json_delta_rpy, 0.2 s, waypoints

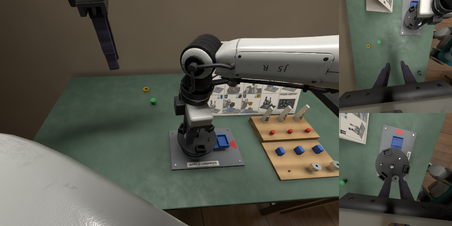R 384 92 120, 0 0 -100, -83 -56 0, 25. L 399 329 308, 0 0 -100, -75 -66 0, 39. Base. Camera 140 34 511, 59 29 -76, 44 -90 0

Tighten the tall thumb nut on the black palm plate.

{"right": {"position": {"x": 1.1, "y": 0.1, "z": 0.4}, "rotation": {"roll": 0.0, "pitch": -0.1, "yaw": -0.7}, "grip": 0.30}, "left": {"position": {"x": 0.3, "y": -0.2, "z": 0.1}, "rotation": {"roll": 0.0, "pitch": 0.0, "yaw": -0.4}}}
